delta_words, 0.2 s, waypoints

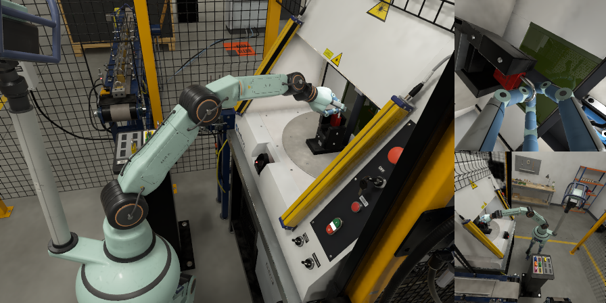R 441 614 992, 84 50 18, 49 -86 10, 2, tips 0 -2 145, 10 7 147, -11 7 147. Base. Camera 929, 1 64 77, 100 -2 0

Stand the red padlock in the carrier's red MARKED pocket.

R left 22 near 5 tipaway 0 close 1t500505497i500499500m501499500 B500500500
